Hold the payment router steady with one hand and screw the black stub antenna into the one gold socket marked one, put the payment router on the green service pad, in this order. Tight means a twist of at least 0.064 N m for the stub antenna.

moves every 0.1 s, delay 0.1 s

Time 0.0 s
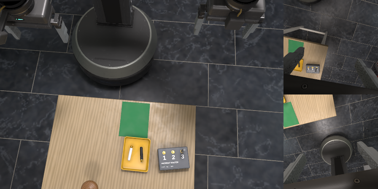C572 R438647334500600500400500508110e399558388 L549646337500600500600500492110e568560397

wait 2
L503499500499500500500
L507497499498500501500
L512495498496501502500
L518494497494502503500
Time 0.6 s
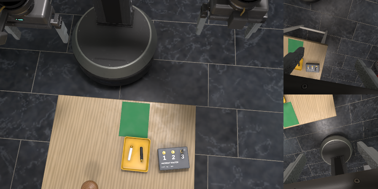C572 R438647333500600500400500508110e399558388 L552645336499600497600501492110e571561399

L523493497493502503500
L527492497492502503500e520504522
L530492497490502504500e523506525
L534493497488503504500e528511529
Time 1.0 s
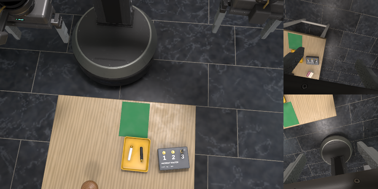C572 R438647333500600500400500508110e399558388 L563642335493599485599505488110e580563408

L537495498487504504500e531517531
L539498498486504504500e531522531
L540501497485505504500e533527532
L538505497484506504500e533533531
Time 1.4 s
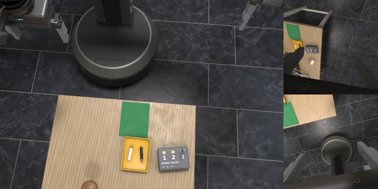C572 R438647334500600500400500508110e399558388 L581641334485592464597508479110e593572421

L535510496484506503500
L532515494483506503500
L527520490482507502500
L520525486482509501500
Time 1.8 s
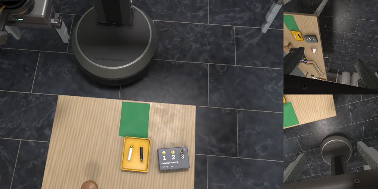C572 R438647334500600500400500508110e399558388 L594648331476580445594505467110e606590432

L511528480482510500500
L500529474481510499500e516562498
L488530468481511498500e512567490
L476527461481512497500e506564479
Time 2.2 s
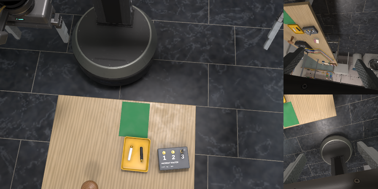C572 R438647334500600500400500508110e399558388 L594659321468566432589495454110e613615432

L465524455481513496500e500558471
L453520451482514494500e492553463
L441517450482515491500e486546454
L431515451483517487500e480537448
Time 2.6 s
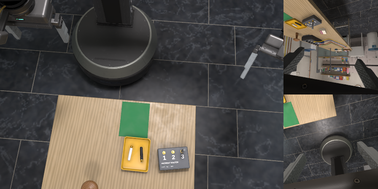C572 R438647333500600500400500508110e399558388 L572669299457549424574471439110e610638416

L422519455486519483500e474529444
L416522462488520479500e470518442
L414528470490522475500e466509442
L418530480491524471500e463501444
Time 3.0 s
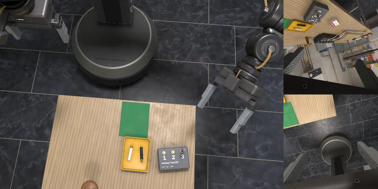C572 R438647333500600500400500508110e400558388 L537679283450552431538441429110e598647392

L426529487492525468500e462494449
L433526492492525466500e460485451
L443521494491525465500e460479456
L452515495490525464500e460475461
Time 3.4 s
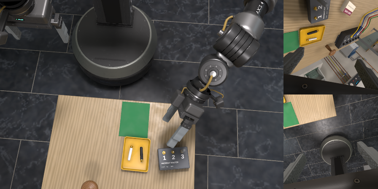C572 R438647333500600500400500508110e400558388 L510689279456567441479428434110e581642371

L463509495489524465500e462472467
L471504494489523465500e462468471
L480499493489521466500e463467476
L486494491489519468500e465470479
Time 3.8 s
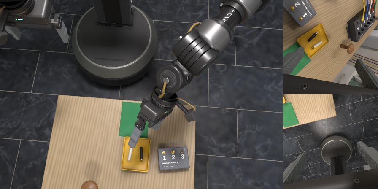C572 R438647333500600500400500508110e399558388 L499690276473576441428444461110e566629359

L492490490490517470500e468470485
L497487490491515471500e470472488
L500485490491513473500e472471491
L501484490492511477500e476474494
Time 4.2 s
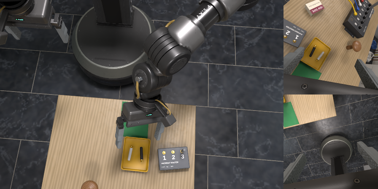C572 R438647333500600500400500508110e400558388 L498686272489576436406471482110e553617354

L503484491493509480500e479479495
L503485492495507483500e483484497
L503488494496505486500e487487499
L503491495497504490500e490490499
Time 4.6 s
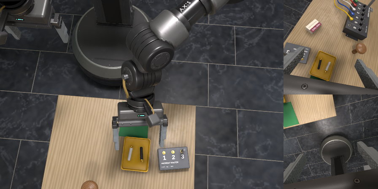C572 R438647333500600500400500508110e399558388 L499679269501572430400497495110e546610352

L501495497498502494500
L501497499
hold
hold
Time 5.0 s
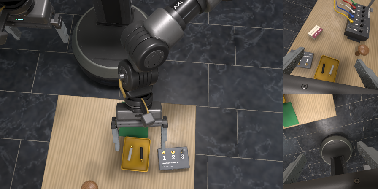C572 R438647333500600500400500508110e399558388 L500678268503571429400500496110e545608352

hold
L500506501500500500488
L500513501500500500466
L500521502
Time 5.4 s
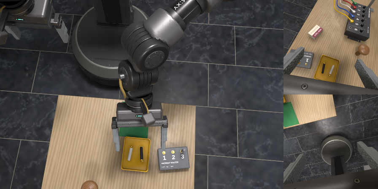C572 R438647334500600500400500508110e399558388 L500681269503571429400500496109e545610352

L500525502500500500460
L499530502500500500460
L499533502500500500460
L500537501500500500462
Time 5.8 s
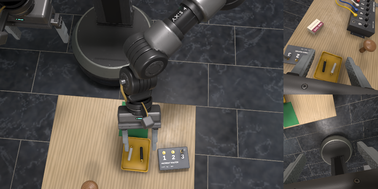C572 R438647333500600500400500508110e399558388 L499693269503571430400500496052e544617351

L500538498500501500470
L500538493e492523497
L500536490
L500531489
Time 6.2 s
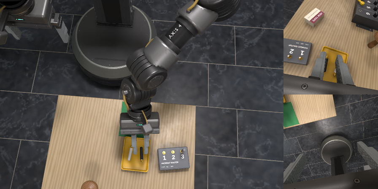C572 R438647333500600500400500508110e399558388 L500708267502571430400500497022e541627349

L500525490
L500517492
L501512495
L500505498
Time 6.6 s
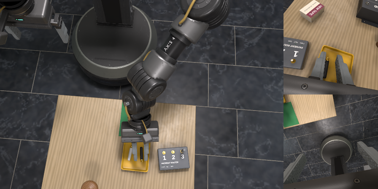C572 R438647333500600500400500508110e399558388 L500717263502571430400500497022e538634349

hold
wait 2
L500500500500499500496
L499502499500498500500
L497504499500497500500
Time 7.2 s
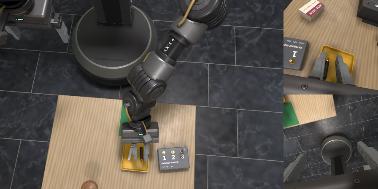C572 R438647334500600500400500508110e399558388 L500718263503571430400500496021e537635349

L498505499
L499505500
L500505501
L500506501
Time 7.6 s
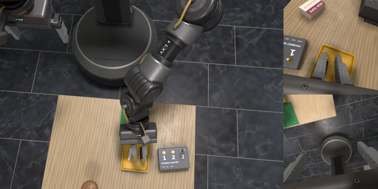C572 R438647333500600500400500508110e399558388 L499719263504571430400500494018e535636349

L500506500
L500506500
L500505500
L500505500
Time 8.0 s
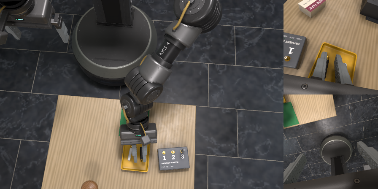C572 R438647333500600500400500508110e399558388 L499722263504571430400500494018e535638349

L500504500
L500504500
L500504500
L500504500
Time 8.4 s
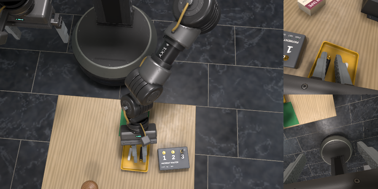C572 R438647333500600500400500508110e399558388 L499724263504571430400500494018e534640349

L500503501
L500503501
L500504501
L500500500
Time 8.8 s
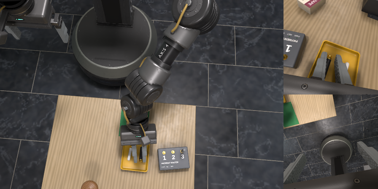C572 R438647334500600500400500508110e399558388 L499725263504571429400500494018e534640349

hold
hold
hold
hold
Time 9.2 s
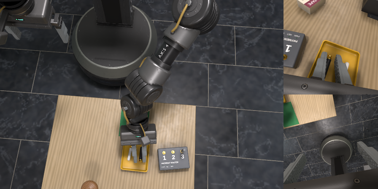C572 R438647334500600500400500508110e399558388 L499724263504571430400500494018e534640349

hold
hold
L500499500500499500482
hold
L500499500
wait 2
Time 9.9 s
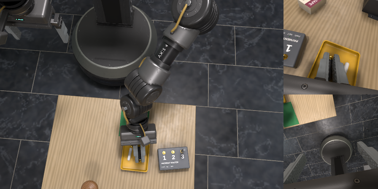C572 R438647333500600500400500508110e399558388 L499724263505571430400500493008e534640349

hold
R501501502501508499492 L500488500
R501502503501518497478 L500475500
R502502504502527495500 L500465501
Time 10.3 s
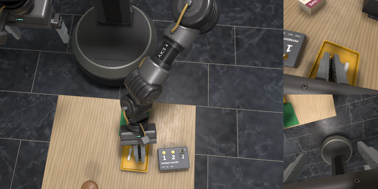C572 R438647334502600501402502520105e397558387 L499720263505571429400500493008e535637349

R502503505502533494467 L499461503500500501500
R503504506502538494500 L497461508502498505500
R504504506503541494481 L495465515504495510500
R504503506503542493500 L493471523505493515500
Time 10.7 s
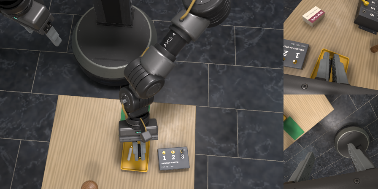C572 R439648336510600501421507561065e387562383 L498706265503572430400495491008e541627349

R504504506503541493485 L492478527506491517500
R503504505504541493500 L491484529507491518500e520489505
R503504505505541493490 L490487529507491518500e520492507
R503504505506542493500 L490490529507491518500
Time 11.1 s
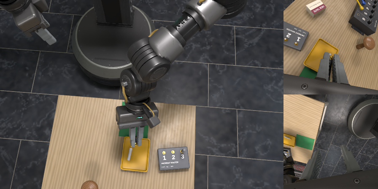C572 R441650338520598497476508597034e377567380 L494696278492577437407471477008e551622352

R504504506507542493493 L490490529508490518500
R504503506508541492500 L490491529508490518500
R503504506508541492496 L490491530509490518500
R503503505509540491500e483512497 L490492530509491517500
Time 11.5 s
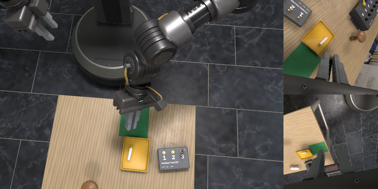C572 R443652341528596493536496593023e369573377 L490692290480580443422452460008e558623355

R503503505511540490500 L490492530510491516500
R504504506512539490500 L490493530511490516500
R504504505512539490500 L490493529511490516500
R503504505513539489500 L490493530511490516500
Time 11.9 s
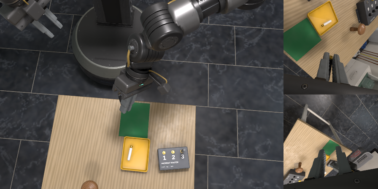C572 R444653343535593491574478563023e362579375 L487689300470581450439443445008e565624358

R503503505513539489500e484514498 L491493530512490515500e513500507
R503503506514539489500e487513498 L490493530513490515500e511499507
R504503506515538488500e487513498 L490492529513491514500
R503504506516538488500 L490491530513491514500
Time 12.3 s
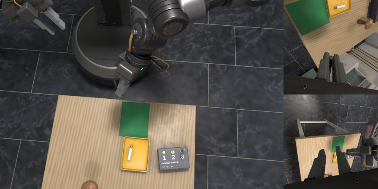C572 R445655345544588485589455502023e356585374 L482685314458581459463444426008e570624361

R503504506517537488500 L491492530513491513500
R503503505518536487500 L490492530514490513500
R504503505519535487500 L491491529515490512500
R504503506520535487500 L490491529515491512500
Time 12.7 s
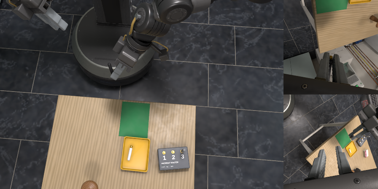C572 R447656347552584483567448447023e351591373 L478682326448579468485455412008e573625364

R503503506521535486500e489513500 L490490530515491512500
R503503506521534485500e488514501 L491490530516491511500
R503503505521533485500e489514501 L491490530516492510500
R503503505520532485500 L489490530516492511500
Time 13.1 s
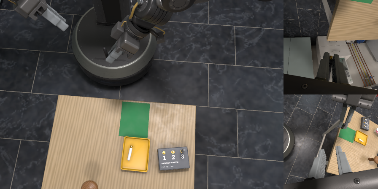C572 R448657349558579480527458413023e346597373 L475678337440577477501471404008e577626366

R503503504519530486500 L487490528516492511500
R503502504518527488500 L482490526516492510500
R502502504515524490500 L477491521514493509500
R501502503512520491500 L474494511508496505500e484499488
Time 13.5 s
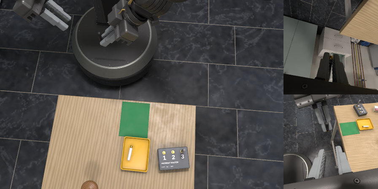C572 R449658351563573474478485404023e344602373 L467673349430571486516497401008e576628366

R500502502510516492500 L475498502503498502500e481496486
R500501501508511494500 L480500497e482498488
R500501501505508496500 L486500497
L493499499
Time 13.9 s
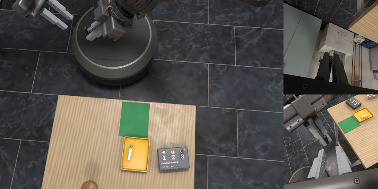C572 R449659352565571471461499408023e343604372 L459673349430570487518500402008e569627361

R501500501501501500500
hold
hold
R506506498
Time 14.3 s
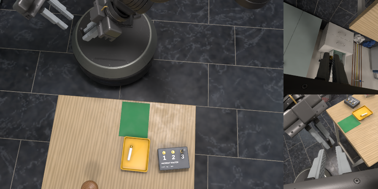C572 R450659352564571471459500409023e343603372 L458673349429570487518500402008e568627360

R513511497
R516514496
R514513495
R510511496 L500500500
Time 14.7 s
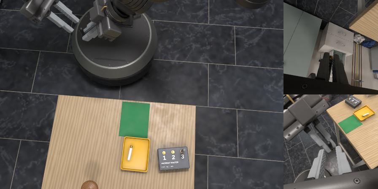C572 R455664350564571471459500409023e349607368 L458673349429570487518500402008e568627360

R506508497
R503504499
hold
hold
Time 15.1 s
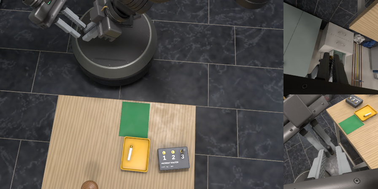C572 R457666349564571471459500409023e351609367 L458673349429570487518500402008e568627360

R500499500499500500477
hold
R500500500 L500500500
hold
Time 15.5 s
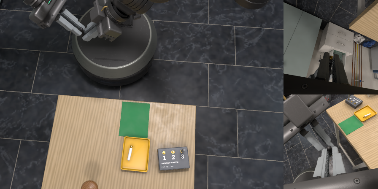C572 R457666349564571470459499409008e351609367 L458673349429570487518500402008e568627360

hold
hold
L500500500500500500519
hold
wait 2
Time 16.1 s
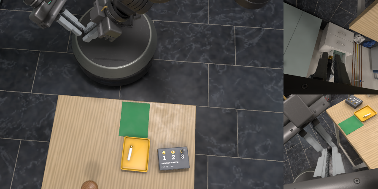C572 R457666349564571470459499409008e351609367 L458673349429570487518500402027e568627361

hold
hold
L504495501500500500510
L512487503
L523481501497501499521
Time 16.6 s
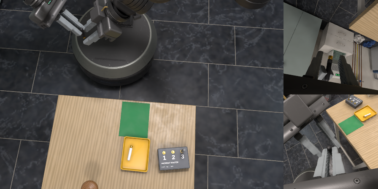C572 R457666349564571471459499409008e351609367 L459672349429570487518500402037e571625362

L532480498493503497500
L535487490486505493526
L533501481479508489500
L528511473474510486520
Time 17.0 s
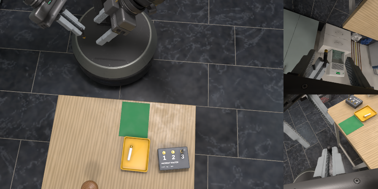C572 R457666350564571470459499409008e351609367 L472665347433572480512484402077e580620369

L525516470473510486500
R499500499501504500500 L525518470472510485512
R500500500501510500500 L526519471473509484500e505506504
R500500500500515501500e518480497 L526518471474509482506e505507503
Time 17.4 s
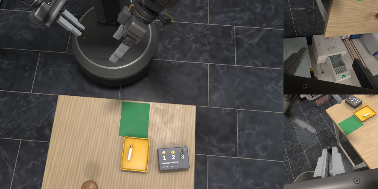C572 R457666349562571467453500412008e352608367 L484673333446573458488444418103e583623371

R500500500500517501500 L525518471475509480500
R499499499500517500500 L525518471476509479500
R499500500500515500500 L525518470477509478500
R499500499499512500500 L525518470478508477500
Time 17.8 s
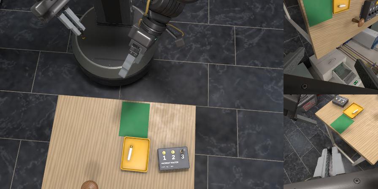C572 R457666349553571454434500425008e363599365 L495680321460569440459428444109e584628372

R499500500499509500500 L525517471478508475500
R499500500499505500500 L525517472480507475500
R500500500500502500500 L526517471481507473500e502517504
L525517472483506472500e502515502
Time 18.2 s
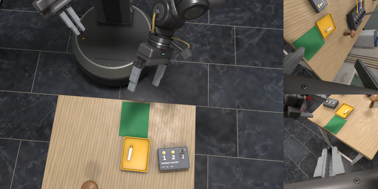C572 R456666349549570448428500431008e368595365 L504687311475563426432434468109e585636373

L525516472484505472500
L525517472485505471500
L525517472486504470500
L524519472487503471500e496512499
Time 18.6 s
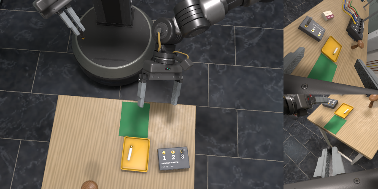C572 R456666349549570449428500431008e368595365 L516695297495551414406469487109e585643375

L522522473488503474500e491506493
L518525475490502479500
L513528477493501486500
L506529481496501493500
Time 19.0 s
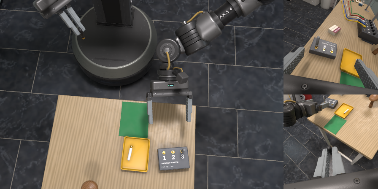C572 R456666349549570449428500431008e368595365 L524705287506539408400498492109e580646371

L502526486
L500521490
L500515494
L499510496
